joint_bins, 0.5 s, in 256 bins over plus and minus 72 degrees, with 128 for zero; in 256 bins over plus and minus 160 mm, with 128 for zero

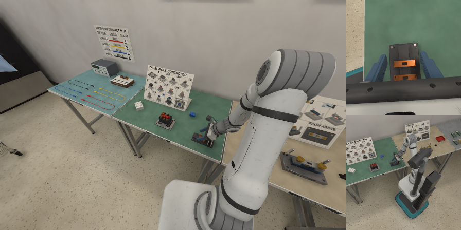R joints 13 26 135 70 40 30, 457 49 49, 18 58 -80, 96 -28 1, 61. Torso joints 504. Base. Head 9 46. Camera 3 162 687, 69 10 -72, 15 -99 0

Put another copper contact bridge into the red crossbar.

128 129 128 130 128 126 141 128 128 128 128 128 128
